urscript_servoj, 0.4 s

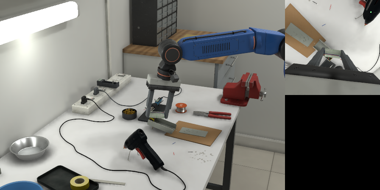R joints -75 21 75 -1 74 86, 475 685 86, 6 17 -98, 18 97 17, 68. Camera -877 1313 790, 85 -36 -38, -39 -92 0
servoj([-1.3136, 0.3586, 1.3101, -0.0194, 1.2940, 1.5036])
rq_move(119)

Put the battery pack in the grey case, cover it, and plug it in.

servoj([-1.3270, 0.3260, 1.3599, -0.0550, 1.2736, 1.8290])
rq_move(128)
